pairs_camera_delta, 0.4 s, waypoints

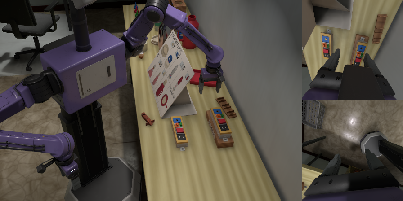R -317 311 1217, 0 75 66, -68 -49 55, 75. L 285 -52 1516, 0 74 67, 99 -9 10, 75. Base. Camera 1185, 0 -75 -67

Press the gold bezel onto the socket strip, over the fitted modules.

done
